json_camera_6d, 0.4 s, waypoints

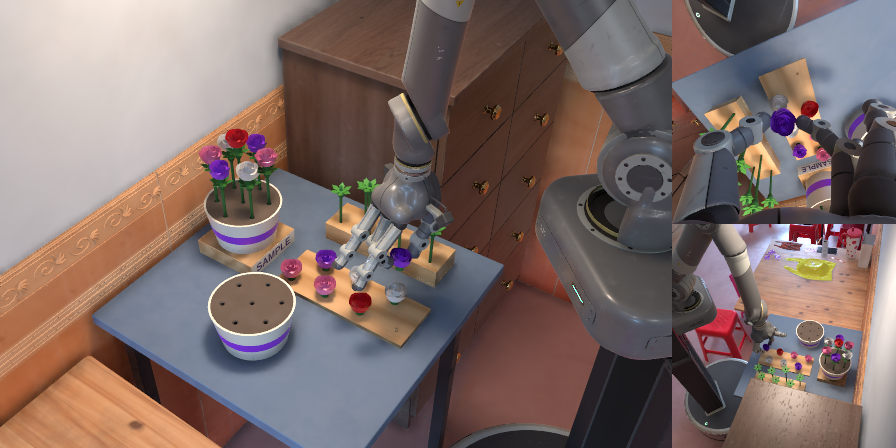R 114 51 1323, -5 78 63, -85 30 -43, 32, tips 0 -29 176, 30 107 170, 0 27 177, -30 110 169. Base. Camera 1827, 0 -76 -65
{"arm": {"position": [0.114, 0.051, 1.323], "rotation": [0.523, 0.555, -0.646, -0.851, 0.300, -0.431], "gripper": 0.032, "thumb": [0.000, -0.029, 0.176], "index": [0.030, 0.107, 0.170], "middle": [0.000, 0.027, 0.177], "ring": [-0.030, 0.110, 0.169]}, "base": [0.000, 0.000, 0.000]}

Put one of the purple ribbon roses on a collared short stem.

{"arm": {"position": [0.122, -0.041, 1.365], "rotation": [0.523, 0.554, -0.648, -0.852, 0.305, -0.426], "gripper": 0.031, "thumb": [0.000, -0.028, 0.175], "index": [0.030, 0.119, 0.162], "middle": [0.000, 0.025, 0.177], "ring": [-0.030, 0.121, 0.160]}, "base": [0.000, 0.000, 0.000]}
